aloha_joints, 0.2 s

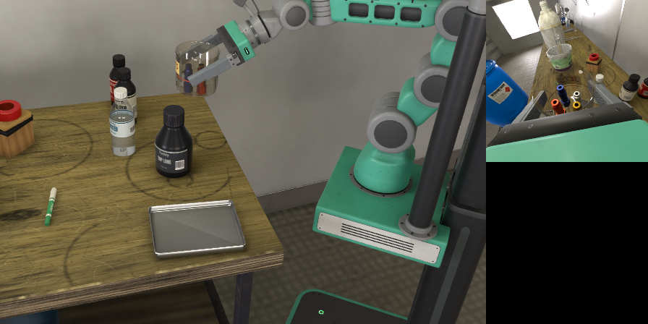R joints -4 -29 13 120 -31 16 -7, 512 203 298, 70 55 -46, 62 -79 -1, 97. Torso joints 530. Camera -42 1414 1005, 26 -77 -58, -93 -36 6
[-0.072, -0.507, 0.223, 2.087, -0.545, 0.286, -0.122, 0.88, 0.530]

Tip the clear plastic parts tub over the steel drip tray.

[-0.312, -0.535, 0.242, 2.136, -0.362, 0.220, 0.017, 0.79, 0.530]
